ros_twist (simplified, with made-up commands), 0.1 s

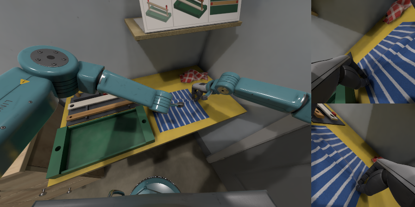R 577 -245 16, 0 0 -100, 95 30 0, 0, tips 14 34 125, 18 50 125, 7 44 65. L 503 -10 16, 0 0 -100, -95 -30 0, 0, tips 15 -40 125, 16 -56 126, 6 -44 65. Base. Head -2 52. Camera 182 -2 481, 62 -2 -79, -4 -100 0

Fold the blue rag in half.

right_twist: {linear: {x: 0.000, y: 0.000, z: 0.000}, angular: {x: 0.00, y: 0.00, z: 0.00}}
right_gripper: {position: 0.001}
right_thumb: {thumb_x: 0.000, thumb_y: 0.000, thumb_z: 0.000}
right_index: {index_x: 0.000, index_y: 0.000, index_z: 0.000}
right_middle: {middle_x: 0.000, middle_y: 0.013, middle_z: -0.011}
left_twist: {linear: {x: 0.000, y: 0.000, z: 0.000}, angular: {x: 0.00, y: 0.00, z: 0.00}}
left_gripper: {position: 0.000}
left_thumb: {thumb_x: 0.000, thumb_y: 0.000, thumb_z: 0.000}
left_index: {index_x: 0.000, index_y: 0.000, index_z: 0.000}
left_middle: {middle_x: 0.001, middle_y: -0.011, middle_z: -0.012}
cmd_vel: {linear: {x: 0.000, y: 0.000}, angular: {z: 0.00}}
head: {pan: 0.00, tilt: 0.00}
